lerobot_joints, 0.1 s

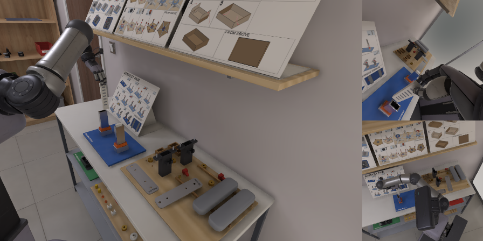R joints 126 8 40 69 127 106 -10, 516 -128 311, 11 -10 -99, -67 -75 0, 7, tips 13 29 105, 20 49 105, 6 49 106, -8 35 48. Torso joints 819. Base. Camera -422 -632 655, 88 9 -47, 14 -99 5
{"j1.pos": 126.1, "j2.pos": 7.8, "j3.pos": 39.6, "j4.pos": 69.4, "j5.pos": 127.2, "j6.pos": 105.6, "j7.pos": -9.7, "grip.pos": 9, "thumb_x.pos": 12.9, "thumb_y.pos": 29.4, "thumb_z.pos": 104.7, "index_x.pos": 20.0, "index_y.pos": 49.3, "index_z.pos": 105.5, "middle_x.pos": 5.7, "middle_y.pos": 49.0, "middle_z.pos": 105.6, "ring_x.pos": -8.4, "ring_y.pos": 35.5, "ring_z.pos": 47.7, "t1.pos": 819.1, "forward.pos": 0.0, "left.pos": 0.0, "turn_left.pos": 0.0}

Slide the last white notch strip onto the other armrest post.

{"j1.pos": 124.3, "j2.pos": 4.8, "j3.pos": 40.8, "j4.pos": 66.3, "j5.pos": 128.3, "j6.pos": 106.8, "j7.pos": -9.2, "grip.pos": 0, "thumb_x.pos": 14.5, "thumb_y.pos": 44.3, "thumb_z.pos": 99.6, "index_x.pos": 18.7, "index_y.pos": 42.4, "index_z.pos": 103.2, "middle_x.pos": 5.0, "middle_y.pos": 41.5, "middle_z.pos": 102.4, "ring_x.pos": -8.3, "ring_y.pos": 34.7, "ring_z.pos": 48.3, "t1.pos": 819.1, "forward.pos": 0.0, "left.pos": 0.0, "turn_left.pos": 0.0}
